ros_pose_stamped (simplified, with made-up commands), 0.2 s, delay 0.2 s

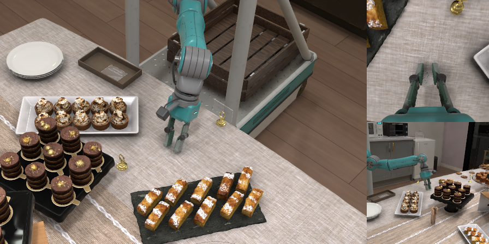R 895 444 769, 32 3 -95, 8 -100 0, 20. Camera 1683 1045 1828, -57 -42 -70, -63 78 5
pose: {position: {x: 0.8948, y: 0.4442, z: 0.7693}, orientation: {x: -0.986, y: -0.039, z: -0.161, w: 0.008}}
gripper: {position: 0.0200}

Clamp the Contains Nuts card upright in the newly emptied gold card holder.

pose: {position: {x: 0.8710, y: 0.4151, z: 0.7670}, orientation: {x: -0.962, y: -0.217, z: -0.160, w: 0.037}}
